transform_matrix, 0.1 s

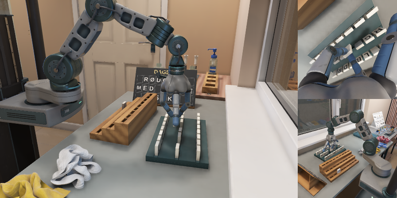R 635 9 104, 1 0 -100, 99 14 1, 6, tips 0 -12 158, 126 0 136, 0 13 158, -126 0 136. Base. Camera 718 -806 449, -21 92 -33, 97 23 1
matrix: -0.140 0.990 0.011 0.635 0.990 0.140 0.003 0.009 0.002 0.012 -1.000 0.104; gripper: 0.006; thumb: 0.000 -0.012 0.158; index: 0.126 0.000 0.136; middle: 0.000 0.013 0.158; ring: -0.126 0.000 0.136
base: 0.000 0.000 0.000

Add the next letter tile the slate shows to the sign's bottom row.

matrix: -0.342 0.940 0.006 0.603 0.940 0.342 0.013 0.015 0.010 0.010 -1.000 0.122; gripper: 0.000; thumb: 0.000 -0.005 0.155; index: 0.126 0.000 0.135; middle: 0.000 0.003 0.153; ring: -0.127 0.000 0.135
